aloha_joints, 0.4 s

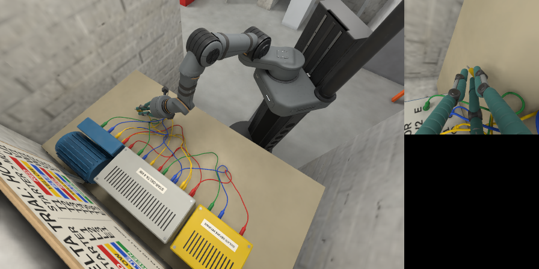R joints 26 -50 61 104 84 -56 -152, 736 -55 57, 68 -45 -57, -72 -56 -41, 16. Torso joints 815. Base. Camera 586 518 831, -13 -43 -90, -97 25 3
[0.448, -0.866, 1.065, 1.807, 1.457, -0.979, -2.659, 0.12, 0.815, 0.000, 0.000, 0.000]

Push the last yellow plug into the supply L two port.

[0.461, -0.898, 1.043, 1.815, 1.498, -0.982, -2.683, 0.00, 0.815, 0.000, 0.000, 0.000]
